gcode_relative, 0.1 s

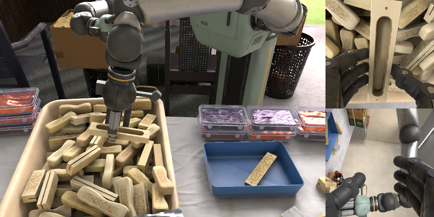R 508 -18 308, -24 97 6, -21 -12 97, 42, tips 0 -31 145, 23 29 147, 0 29 146, -23 29 146. L 725 181 171, 14 -11 -98, 69 72 2, 26, tips 0 22 144, 23 -21 147, 0 -21 146, -23 -21 147. Camera 1017 690 640, -54 -61 -57, -75 66 0

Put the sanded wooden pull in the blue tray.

T1 G91 G1 X0.4 Y-0.8 Z-0.2 A0.0 B0.0 C0.0 S41.8
T2 G91 G1 X-12.5 Y10.0 Z0.0 A0.4 B0.4 C2.0 S11.5
